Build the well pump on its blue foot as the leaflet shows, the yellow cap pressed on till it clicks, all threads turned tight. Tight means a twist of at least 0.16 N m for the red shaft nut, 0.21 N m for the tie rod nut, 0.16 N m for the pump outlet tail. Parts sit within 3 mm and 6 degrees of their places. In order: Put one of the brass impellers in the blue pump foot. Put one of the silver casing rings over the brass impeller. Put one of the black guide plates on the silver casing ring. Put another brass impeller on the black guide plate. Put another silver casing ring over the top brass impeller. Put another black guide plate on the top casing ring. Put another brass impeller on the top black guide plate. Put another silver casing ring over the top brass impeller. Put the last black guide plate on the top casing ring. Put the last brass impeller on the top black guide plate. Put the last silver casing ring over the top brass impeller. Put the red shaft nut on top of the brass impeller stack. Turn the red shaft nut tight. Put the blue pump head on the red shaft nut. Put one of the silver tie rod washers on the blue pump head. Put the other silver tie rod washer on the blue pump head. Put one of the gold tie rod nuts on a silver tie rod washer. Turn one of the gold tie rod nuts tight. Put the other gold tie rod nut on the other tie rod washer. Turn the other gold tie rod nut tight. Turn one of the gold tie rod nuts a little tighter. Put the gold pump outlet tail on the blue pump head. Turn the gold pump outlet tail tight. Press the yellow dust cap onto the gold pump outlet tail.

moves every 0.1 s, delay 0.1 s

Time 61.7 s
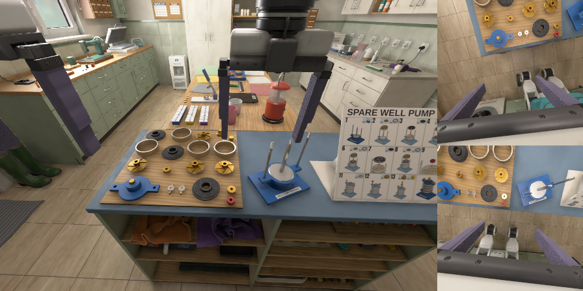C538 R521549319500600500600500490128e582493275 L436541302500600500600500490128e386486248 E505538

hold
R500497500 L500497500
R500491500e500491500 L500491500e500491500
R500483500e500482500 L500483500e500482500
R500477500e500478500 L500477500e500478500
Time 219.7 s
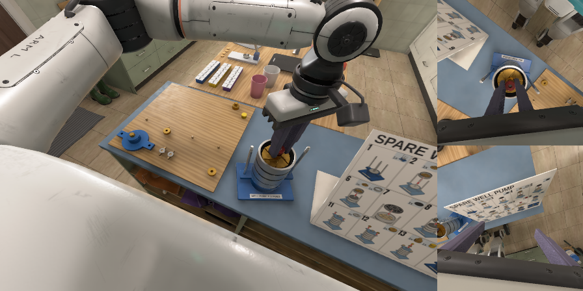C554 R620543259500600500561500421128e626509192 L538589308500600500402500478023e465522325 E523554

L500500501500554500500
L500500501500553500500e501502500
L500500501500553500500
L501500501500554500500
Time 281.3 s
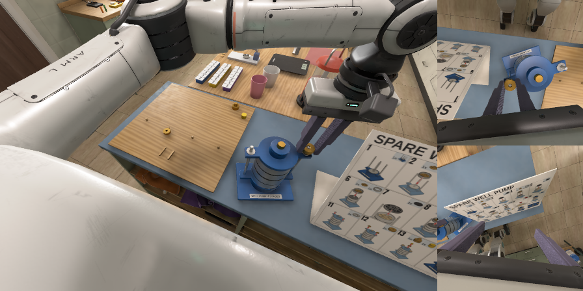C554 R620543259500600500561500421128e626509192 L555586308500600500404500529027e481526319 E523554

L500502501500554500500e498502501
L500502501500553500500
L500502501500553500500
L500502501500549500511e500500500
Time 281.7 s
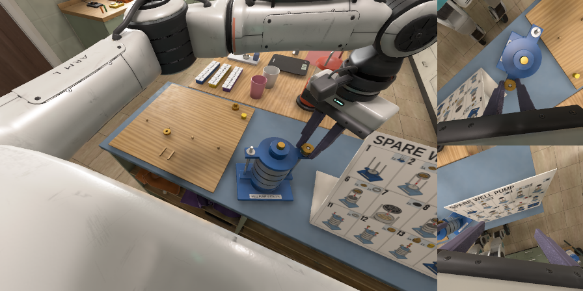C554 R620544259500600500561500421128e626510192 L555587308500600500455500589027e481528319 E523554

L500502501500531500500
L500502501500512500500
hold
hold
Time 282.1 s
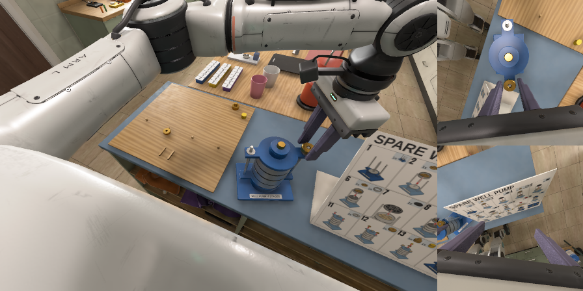C554 R620543259500600500561500421128e626509192 L555587308500600500492500600038e481527319 E523554

hold
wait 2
L500499500500478500500
L500499500500455500500
L500500500500447500500
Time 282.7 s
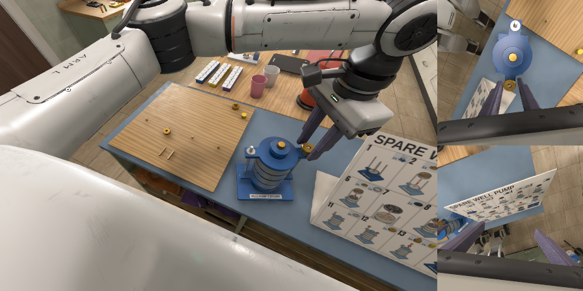C554 R620543259500600500561500421128e626509192 L555587308500600500469500595038e481527319 E523554

L500501500500447500500e499497500
L500501500500446500500
L500500500500446500500
L500500500500447500500e499497500
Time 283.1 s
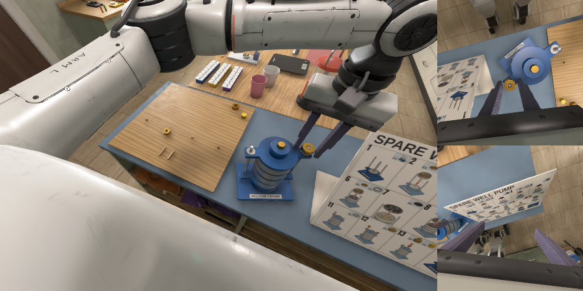C554 R620543259500600500561500421128e626509192 L555587308500600500410500543038e481527319 E523554

L500500500500447500500
L500499500500446500500
L500500500500446500500e499498500
L500500500500447500500
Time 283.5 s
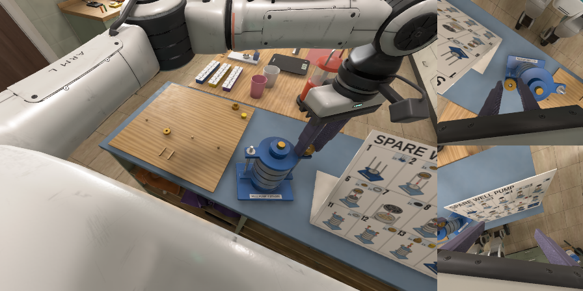C554 R620543259500600500561500421128e626509192 L555587308500600500407500464038e481526319 E523554

L500500500500447500500
L500500499500446500500e501494499
L500500500500446500500
L500500500500447500500
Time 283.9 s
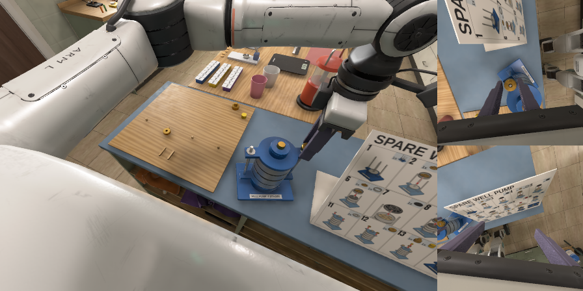C554 R620543259500600500561500421128e626509192 L555587308500600500462500408038e481524319 E523554

L499501500500447500500
L500500500500446500500e501496499
L500500500500446500500
L500500500499447500500
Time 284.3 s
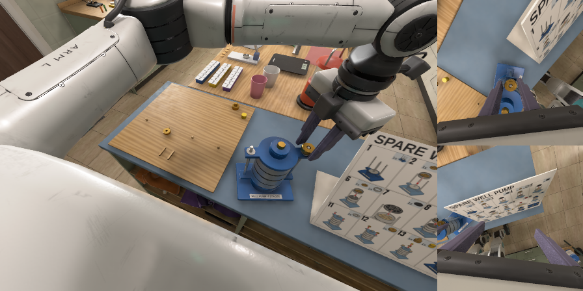C554 R620543259500600500561500421128e626509192 L555587308500600501541500409038e481523319 E523554

L500500500500447500500e500495499
L500500500500446500500
L500499499500446500500
L500500500500447500500e499494499
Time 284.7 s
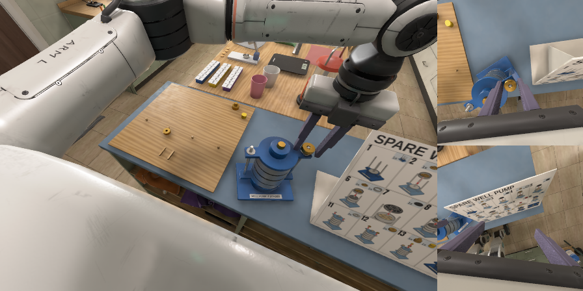C554 R620543259500600500561500421128e626509192 L555587308500600500594500467038e481521318 E523554

L500500500500447500500
L500500500500446499500
L500500500500446499500
L500500501500447500500e500492498
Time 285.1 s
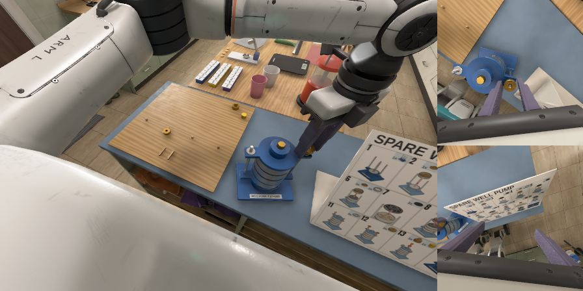C554 R620543259500600500561500421128e626509192 L555587308500600500589500546038e480519318 E523554

L500500500500451500482
L501500499500470500500
L500500500500494500500
L500500500500521500500
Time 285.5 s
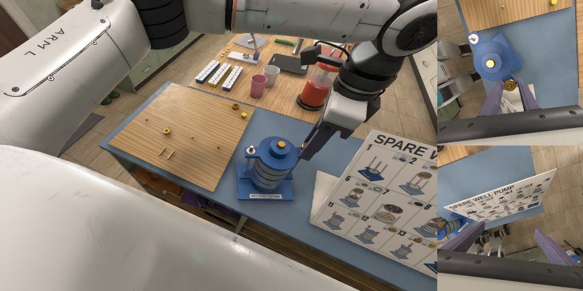C554 R620543259500600500561500421128e626509192 L555587308500600500551500586036e481517317 E523554

L500500501500542500500
L500500501500552500500e501504501
L500500501500554500500
L500500501500554500500
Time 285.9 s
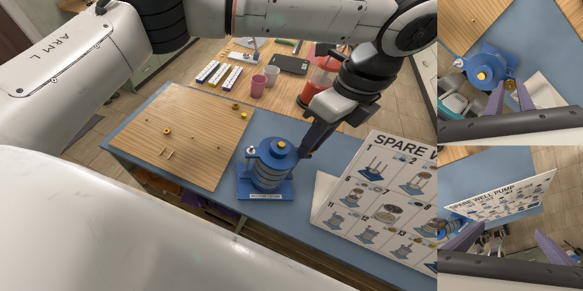C554 R620543259500600500561500421128e626509192 L555587308500600500592500540028e481519318 E523554

L500500501500553500490
L500500501500553500500e499503501
L500500500500554500500
L500500500500554500500
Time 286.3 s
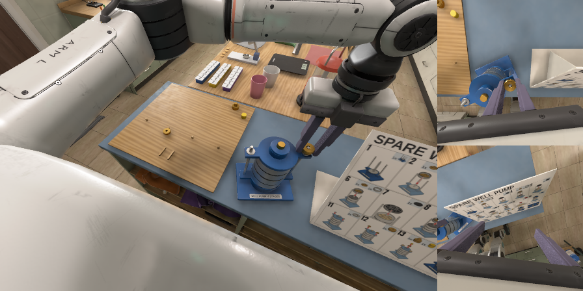C554 R620543259500600500561500421128e626509192 L555587308500600500592500461027e480521318 E523554

L500500501500553500500e502503500
L500500501500553500500
L500500501500554500500
L500500501500554500500e501502500
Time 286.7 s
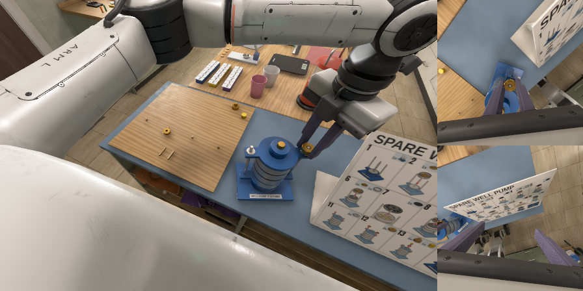C554 R620543259500600500561500421128e626509192 L555587308500600500535500406027e481523319 E523554

L500500501500553500500
L500500501500553500500
L500500501500554500500
L500500501500554500500e500500500
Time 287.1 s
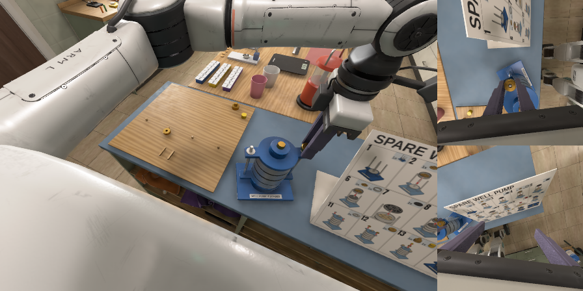C554 R620543259500600500561500421128e626509192 L555587308500600500456500410027e481525319 E523554

L500500501500553500500
L500500501500553500500
L500500501500554500500
L500500501500554500500e499499500
